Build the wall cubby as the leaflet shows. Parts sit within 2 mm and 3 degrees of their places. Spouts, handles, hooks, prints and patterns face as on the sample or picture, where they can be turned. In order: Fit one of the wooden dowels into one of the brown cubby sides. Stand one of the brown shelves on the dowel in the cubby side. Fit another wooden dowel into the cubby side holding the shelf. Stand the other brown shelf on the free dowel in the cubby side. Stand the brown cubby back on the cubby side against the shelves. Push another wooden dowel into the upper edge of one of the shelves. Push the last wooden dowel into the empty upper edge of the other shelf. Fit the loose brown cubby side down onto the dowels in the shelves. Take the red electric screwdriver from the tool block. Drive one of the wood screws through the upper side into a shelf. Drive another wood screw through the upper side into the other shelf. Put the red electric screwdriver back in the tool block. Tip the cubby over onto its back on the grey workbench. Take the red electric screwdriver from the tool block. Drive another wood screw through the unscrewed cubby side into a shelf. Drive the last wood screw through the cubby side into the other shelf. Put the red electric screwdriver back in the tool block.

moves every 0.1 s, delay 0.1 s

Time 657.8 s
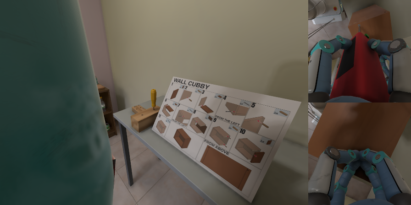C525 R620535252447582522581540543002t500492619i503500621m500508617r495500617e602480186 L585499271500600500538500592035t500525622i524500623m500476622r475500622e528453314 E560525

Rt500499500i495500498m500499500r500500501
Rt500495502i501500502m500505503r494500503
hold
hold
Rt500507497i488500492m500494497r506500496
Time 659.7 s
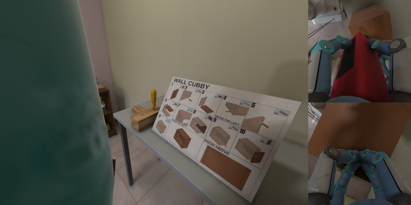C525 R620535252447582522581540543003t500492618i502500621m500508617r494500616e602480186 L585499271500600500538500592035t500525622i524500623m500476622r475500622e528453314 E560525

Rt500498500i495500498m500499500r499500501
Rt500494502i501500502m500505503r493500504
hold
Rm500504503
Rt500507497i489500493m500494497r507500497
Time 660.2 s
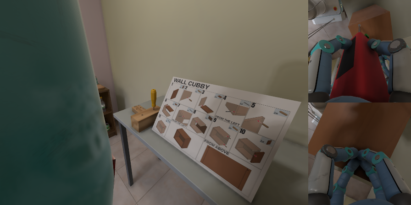C525 R620534252447582522581540543009t500487620i503500623m500509617r491500618e602480186 L585499271500600500538500592035t500525622i524500623m500476622r475500622e528453314 E560525

Rt500518490i476500479m500481486r521500486
Rt500523484i470500467m500474476r528500476
Rt500515490i475500476m500479483r521500484
Rt500508495i482500486m500487491r513500491
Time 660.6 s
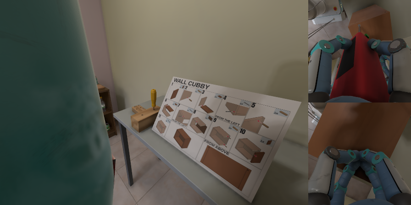C525 R620535252447582522581540543001t500493618i502500621m500508617r494500616e602480186 L585499271500600500538500592035t500525622i524500623m500476622r475500622e528453314 E560525

Rt500501499i490500494m500495497r505500498
Rt500495502i500500501m500504503r495500503
Rt500495502i501500501m500505503r494500503
Rm500504503
R499499500t500502499i493500496m500498499r502500499 L499496500
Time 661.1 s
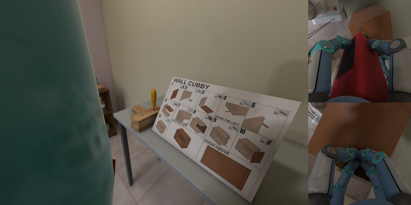C525 R620534252447582522581540543008t500488620i504500622m500509617r492500618e602480186 L585499271500600500538500592035t500525622i524500623m500476622r475500622e528453314 E560525

R499490500t500514492i479500483m500485489r516500489 L497486503500499500500
R499480500t500522484i470500468m500475476r526500476e501488498 L492476509500497500500
R499475499t500518488i473500473m500477480r523500480e501484498 L480481523500492500500
R498477499t500510494i480500484m500484489r515500489 L470492537500488500500
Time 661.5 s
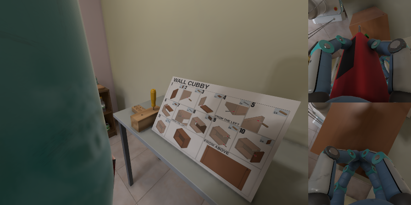C525 R620527252447582522581540543001t500493618i502500620m500508616r494500616e603476185 L580493278500600501530499595035t500525622i524500623m500476622r475500622e524451319 E560525

R498486500t500503498i488500493m500492496r506500496 L466497545500486500500
R499495501t500497501i497500499m500501501r497500501 L467499545500486500500
Rt500494502i501500501m500504503r493500503 L467498543500486500500e464498539
Ri501500501m500504503 L466497543500486501500e462497535
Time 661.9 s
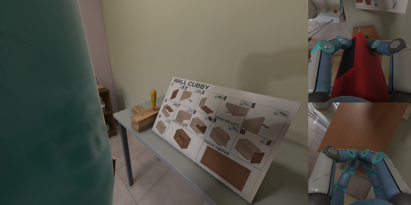C525 R620525252447582522581540543007t500489619i503500622m500510618r491500617e602474185 L568493295500600501512499599035t500525622i524500623m500476622r475500622e510450338 E560525

Rr496500502 L466497543500486501500e461499532
Rt500509495i486500490m500488492r513500493 L467498543500486500500e459501530
Rt500519488i473500476m500474480r527500481 L467498544500486500500e456501527
Rt500523484i470500468m500470473r530500474 L466497544500486500500e455501523
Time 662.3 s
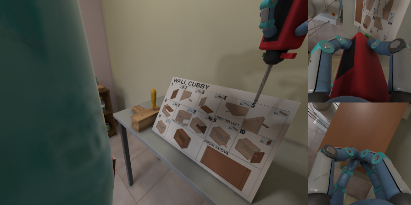C525 R620525252447582522581540543003t500492618i501500620m500508617r493500617e603474185 L553493315500600500491500600035t500524622i524500623m500476622r475500622e492450351 E560525

Rt500514491i477500479m500479484r521500484 L466497543500486500500e455501519
Rt500506496i485500488m500487491r512500492 L466498543500486500500e455502516
Rt500500499i494500497m500496498r504500499 L466498544500486501500e456501512
Rt500494502i503500502m500504502r495500503 L467498544500486501500e457499508
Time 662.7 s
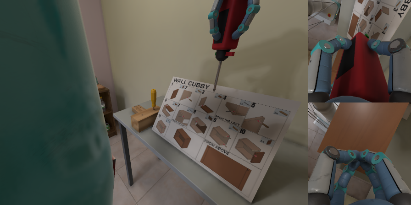C525 R620525252447582522581540543003t500492618i501500620m500508617r493500617e603474185 L539493334500600500470500595035t500524622i524500623m500476622r475500622e472451359 E560525

Rr495500503 L467497543500486500500
Rt500496502m500503502 L466497543500486500500
Rt500503499i494500496m500495497r505500497 L466497543501486500500
Rt500515492i479500483m500480486r521500486 L466498544501486500500
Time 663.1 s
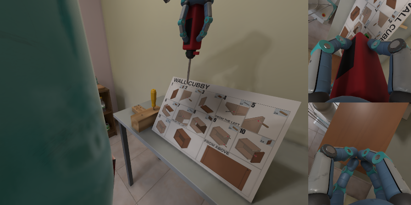C525 R620525252447582522581540543008t500488619i502500621m500510619r491500619e603474185 L523493356500600500448500585035t500524622i524500623m500476622r475500622e454451360 E560525

Rt500523484i470500469m500470474r531500474 L467498544500486500500
Rt500518488i474500474m500475479r526500479 L467498543500486500500
Rt500510494i481500484m500483488r517500488 L466498543500486500500
Rt500503498i489500492m500491495r508500495 L466497543500486501500
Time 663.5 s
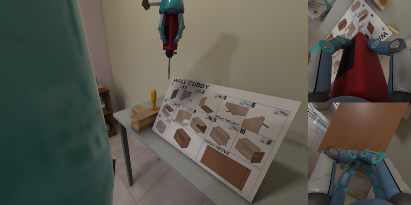C525 R620525252447582522581540543002t500493618i501500620m500508617r494500617e603474185 L511493373500600500433500574035t500524622i524500623m500476622r475500622e441451358 E560525

Rt500497501i498500500m500500501r499500501 L466497544501486501500
Rt500494502i502500502m500504503r495500503 L467498543501486500500
Rm500504502 L466498543500486500500
Rt500498501 L466498543500486500500
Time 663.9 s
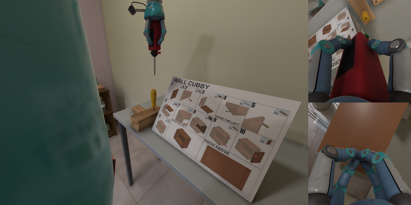C525 R620525252447582522581540543011t500487620i503500622m500511620r490500620e603474185 L497493392499600500419500558035t500524622i524500623m500476622r475500622e435452357 E560525

Rt500509495i487500490m500488491r513500492 L467502542501486500500
Rt500520488i474500476m500474480r527500480 L469508540501487500500e501501501
Rt500523484i471500468m500470473r530500473 L474522533501490500500e501504502
Rt500514491i478500479m500479484r522500483 L481535524501493500500e500507502
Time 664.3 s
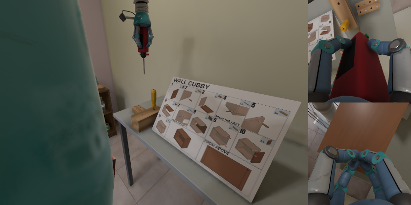C525 R620525252447582522581540543001t500493618i501500620m500508617r494500618e603474185 L484498410500600500409500542035t500525622i524500623m500476622r475500622e435453357 E560525

Rt500506495i485500488m500487491r513500491 L490546512500496500500
Rt500500499i494500497m500495498r504500498 L497551504500498500500
Rt500494503i503500503m500504503r495500503 L500553499
Rt500495502i502500502 L500552499
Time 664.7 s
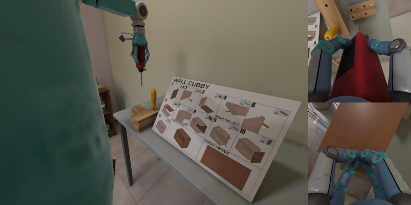C525 R620525252447582522581540543008t500489619i503500622m500510619r491500619e603474185 L482524413499600500408500538035t500524622i524500623m500476622r475500622e435458359 E560525

L499551499
Rt500504498i494500496m500495497r505500497 L499548499
Rt500515492i480500483m500481486r521500486 L499539499
Rt500523485i471500469m500471473r531500473 L500527499
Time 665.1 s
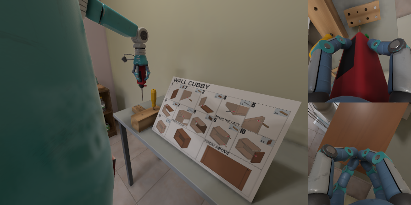C525 R620525252447582522581540543003t500492618i502500620m500508617r494500618e603474185 L481544413499600500408500538035t500525622i524500623m500476622r475500622e437465361 E560525

Rt500518488i475500474m500476478r526500478 L500513499
Rt500510493i482500484m500484487r517500487 L499502499
Rt500503498i489500493m500492495r509500495
Rt500497501i498500500m500501501r499500501
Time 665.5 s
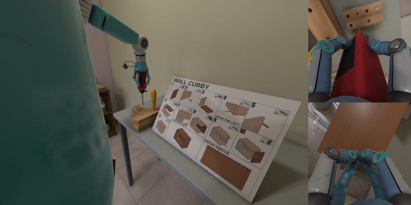C525 R620525252447582522581540543003t500492618i502500620m500508617r494500618e603474185 L482546413500600500408500538035t500525622i524500623m500476622r475500622e438467361 E560525

Rt500494502i502500502m500504503r495500503
hold
Rr497500501
Rt500509496i487500491m500488492r513500492 L499496499
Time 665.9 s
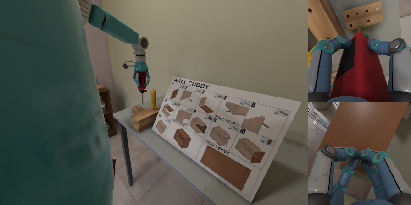C525 R620525252447582522581540543012t500487620i504500622m500512620r490500620e603474185 L482546413500600500408500538035t500525622i524500623m500476622r475500622e438467361 E560525

Rt500520488i474500476m500474479r526500479
Rt500523484i470500469m500470473r530500473
Rt500516488i474500474m500476479r525500479
Rt500509493i481500484m500483488r517500488
Rt500503498i489500493m500491495r508500495
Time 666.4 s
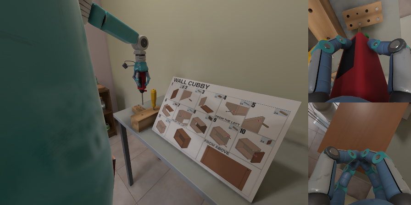C525 R620525252447582522581540543002t500492618i502500620m500508617r494500618e603474185 L482546413500600500408500538035t500525622i524500623m500476622r475500622e438467361 E560525

Rt500497502i498500500m500500501r499500501
Rt500494502i502500502m500504502r495500502
Rm500504502
Rm500502501
Rt500508496i489500491m500489493r511500493
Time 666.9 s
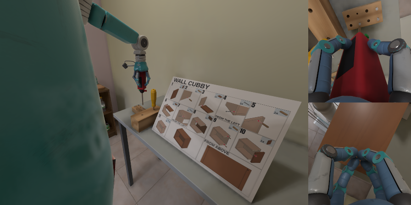C525 R620525252447582522581540543012t500486620i504500622m500512620r490500620e603474185 L482546413500600500408500538035t500525622i524500623m500476622r475500622e438467361 E560525

Rt500519489i475500478m500475481r525500482
Rt500523484i471500469m500470473r530500474
Rt500516490i476500477m500477482r523500482
Rt500509495i483500486m500485489r515500490
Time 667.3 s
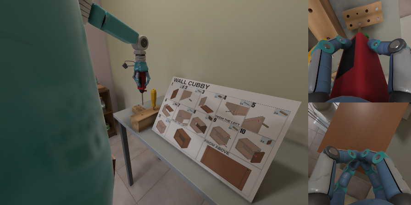C525 R620525252447582522581540543003t500492619i502500620m500508617r494500618e603474185 L482546413500600500408500538035t500525622i524500623m500476622r475500622e438467361 E560525

Rt500502499i491500495m500493496r506500497
Rt500496502i500500501m500502502r497500502
Rt500495502i502500502m500504503r495500503
Rt500496501m500503502
hold
Rt500510494i486500489m500486490r514500491
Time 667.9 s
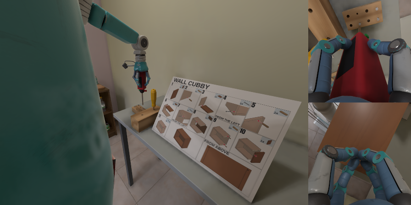C525 R620525252447582522581540543011t500487620i504500622m500512620r489500620e603474185 L482546413500600500408500538035t500525622i524500623m500476622r475500622e438467361 E560525

Rt500520487i473500475m500473478r528500478
Rt500522484i471500469m500470473r530500473
Rt500513492i478500481m500480485r521500484
Rt500506497i486500490m500488492r512500492
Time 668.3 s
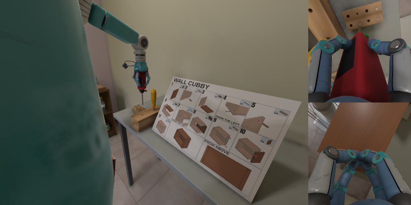C525 R620525252447582522581540543001t500493618i502500620m500508617r494500618e603474185 L482546413500600500408500538035t500525622i524500623m500476622r475500622e438467361 E560525

Rt500499500i495500497m500496498r503500498 L499503500
Rt500494503i503500503m500504503r495500503 L499509500
Rt500495502i502500502 L499511499
Ri502500501 L499509499e505502502
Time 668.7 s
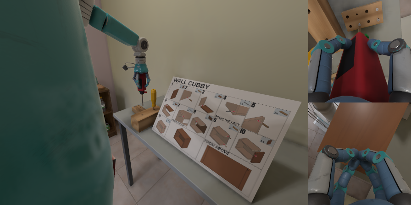C525 R620525252447582522581540543010t500488620i504500622m500511620r491500620e603474185 L481550413500600500407500538035t500525622i524500623m500476622r475500622e439469361 E560525

Rt500507496i490500492m500491493r510500494 L499507499
Rt500518490i476500479m500476482r524500482 L499506499
Rt500523484i470500469m500470473r531500473 L499503499
Rt500516490i476500478m500477482r523500481
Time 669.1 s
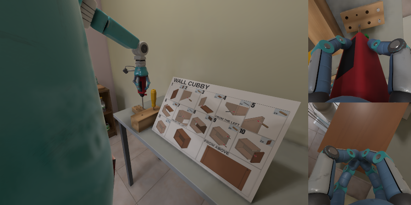C525 R620525252447582522581540543001t500493618i502500620m500508617r494500618e603474185 L481552413500600500407500538035t500524622i524500623m500476622r475500622e440469362 E560525

Rt500508495i483500487m500485490r515500490
Rt500502499i492500495m500494497r506500497
Rt500495502i501500502m500503502r497500502
Rt500495502i502500502m500504502r495500502 L499500499
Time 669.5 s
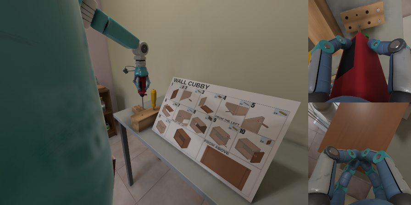C525 R620525252447582522581540543007t500489620i504500621m500510619r492500619e603474185 L481552413500600500407500538035t500524622i524500623m500476622r475500622e440469362 E560525

Rt500496501 L499493499
Rt500504497i493500495m500494496r506500496 L498484500
Rt500515490i478500481m500479485r522500485 L499476500
Rt500523484i470500468m500469473r531500473 L499475498
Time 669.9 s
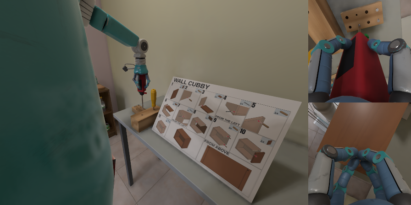C525 R620525252447582522581540543004t500491618i502500620m500508618r493500618e603474185 L481547413500600500408500538035t500525622i524500623m500476622r475500622e438467361 E560525

Rt500517489i474500475m500476480r525500480 L499477498
Rt500509494i482500485m500484488r517500488 L499481500
Rt500502498i490500493m500492495r508500495 L500489500
Rt500496501i499500500m500501501r499500501
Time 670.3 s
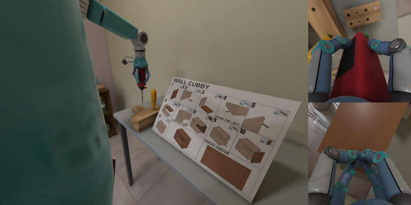C525 R620525252447582522581540543002t500492618i502500620m500508617r494500618e603474185 L481541413500600500408500538035t500525622i524500623m500476622r475500622e437464360 E560525

Rt500494503i502500502m500504503r495500503
Rt500496502r496500502
Rm500502501
Rt500510495i486500489m500486491r514500491
Rt500520487i473500474m500473478r527500478
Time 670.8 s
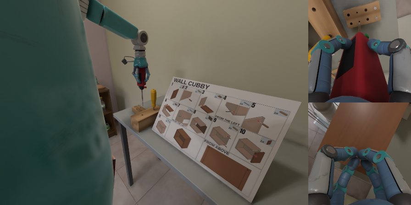C525 R620525252447582522581540543008t500488620i503500621m500510619r492500619e603474185 L481541413500600500408500538035t500525622i524500623m500476622r475500622e437464360 E560525

Rt500522484i471500469m500470473r530500474 L499498499
Rt500516489i475500476m500476480r524500480
Rt500509494i482500486m500484489r516500489
Rt500502499i491500494m500492496r507500496
Rt500496501i500500501m500501501r498500501
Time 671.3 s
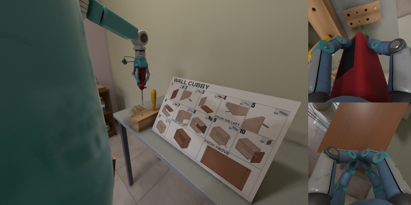C525 R620525252447582522581540543002t500492618i503500620m500508618r494500618e603474185 L481541413500600500408500538035t500525622i524500623m500476622r475500622e437464360 E560525

Rt500494502i503500502m500504502r495500502
Rr496500502
Rt500499500i498500499m500499499r501500500
Rt500512494i483500487m500484489r516500490
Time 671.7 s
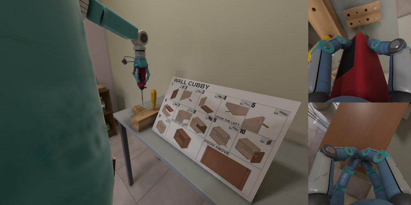C525 R620525252447582522581540543010t500487620i504500621m500511619r491500620e603474185 L481541413500600500408500538035t500525622i524500623m500476622r475500622e437464360 E560525

Rt500522486i471500472m500471476r529500476
Rt500521486i472500471m500472476r528500476
Rt500512492i479500481m500481485r519500485
Rt500505497i487500491m500489493r511500493
Rt500499500i496500498m500497499r502500499
Rt500494503i502500503m500504503r495500503
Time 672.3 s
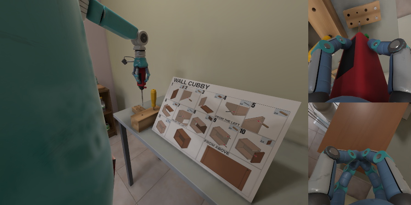C525 R620525252447582522581540543002t500492618i503500620m500508617r494500618e603474185 L481541413500600500408500538035t500525622i524500623m500476622r475500622e437464360 E560525

Rt500495502i502500502r495500502
hold
Rt500510494i485500488m500487490r513500491
Rt500520487i472500474m500473478r527500479
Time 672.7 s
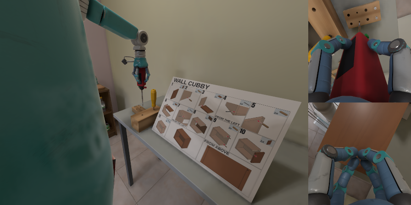C525 R620525252447582522581540543011t500487620i505500622m500511620r490500620e603474185 L481541413500600500408500538035t500525622i524500623m500476622r475500622e437464360 E560525

Rt500522484i470500469m500471473r530500474
Rt500517487i474500473m500475478r525500478
Rt500510493i480500483m500482487r518500487
Rt500504497i488500491m500490493r509500494
Rt500498501i497500499m500499500r501500500
Rt500494502i503500502m500504503r494500503
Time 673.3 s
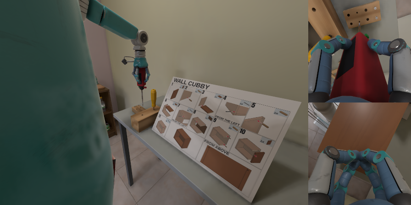C525 R620525252447582522581540543003t500492618i503500620m500508617r494500618e603474185 L481541413500600500408500538035t500525622i524500623m500476622r475500622e437464360 E560525

Rt500495502i502500502
Rr496500502
Rt500507497i490500493m500490494r510500495
Rt500518490i475500479m500476482r524500483
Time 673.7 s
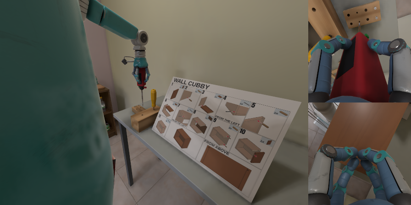C525 R620525252447582522581540543011t500487620i505500622m500512620r489500620e603474185 L481541413500600500408500538035t500525622i524500623m500476622r475500622e437464360 E560525

Rt500523484i470500469m500470473r531500473
Rt500515489i476500477m500477481r523500481
Rt500508495i483500487m500485490r515500490
Rt500501499i492500495m500494497r506500497
Rt500495502i501500502m500503502r497500502
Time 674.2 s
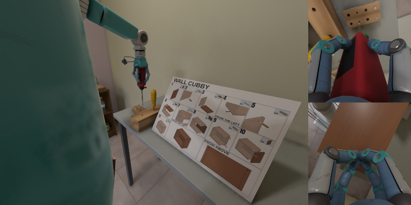C525 R620525252447582522581540543002t500492618i503500620m500508618r494500618e603474185 L481541413500600500408500538035t500525622i524500623m500476622r475500622e437464360 E560525

Rt500495502i502500502m500504502r495500502
hold
Rt500506497i490500493m500491494r509500495
Rt500517490i477500480m500478483r524500483
